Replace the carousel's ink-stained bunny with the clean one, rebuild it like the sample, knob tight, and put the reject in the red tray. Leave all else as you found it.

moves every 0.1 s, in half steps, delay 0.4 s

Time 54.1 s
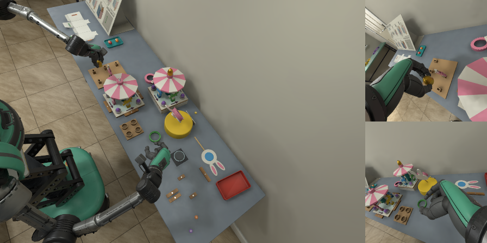C560 R492691326457560567584500554012t515527624i515566625m506544574r490540566l479539560e425700248 L412697441500600500489500401018t514470624i525436626m506437625r490457556l478458551e327636445

L493596505500506500500t504483495i497512496m500506497
L498588499500506500500t504481494i497513496m499507497
L499568497t503479493i497514495m499508497
L500542500501502498500t501489497i499507498m500504499
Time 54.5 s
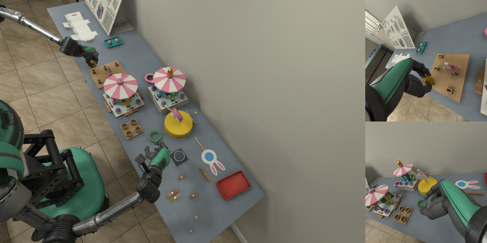C560 R492691326457560567584500554012t515527624i515566625m506544574r490540566l479539560e425700248 L403710448500600500484500401018t514470624i525436626m506437625r490457556l478458551e320641445

L500522500t499500500i501500500m501500500
L500508500t500501500i500499500m501499500
L500502500t500501500i500498500m500498500
L500494500t500501500i500498500m500498500
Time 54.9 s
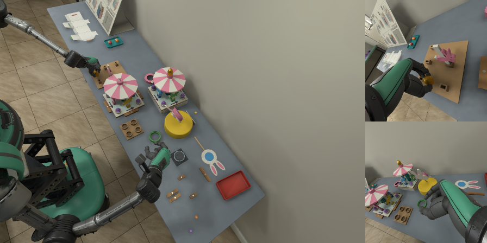C560 R492691326457560567584500554012t515527624i515566625m506544574r490540566l479539560e424700248 L403728448499600500480500402018t515470624i524436626m506438625r490457556l478458551e322646445

L500484500t500502500i500497500m500497500
L500466500t500508500i500493500m500492500r500502503l501502502
L500446500t500507500i499494500r500503504l500501503e482480499
L500426500t500502500i499498500m500497500r500502506l501502505e483474497
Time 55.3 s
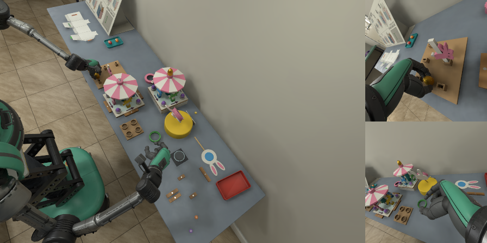C560 R492691326457560567584500554012t515527624i515566625m506544574r490540566l479539560e425700248 L403732449500600500479500402022t515472625i525434626m507436626r490457556l478458551e323647445

L500412500t500505500i499496500m500495500l500501504
L501408498t500510500i500490500m500490500
L500410500t500512500i500489500m500488500r500500502l500500502
L500426500r500500502
